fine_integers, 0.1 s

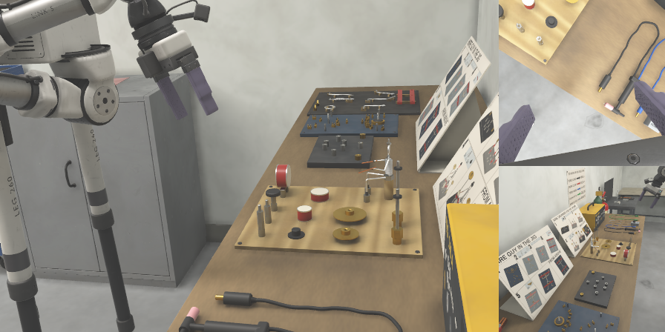R 560 -206 294, 35 2 -93, 70 -67 25, 110. Base. Camera 895 -1067 521, -26 90 -34, 97 25 -8
56012,-20634,29401,27123,12179,5116,11000,0,0,0

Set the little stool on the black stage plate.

55986,-20669,29410,27123,12176,5116,11000,1691,3335,1
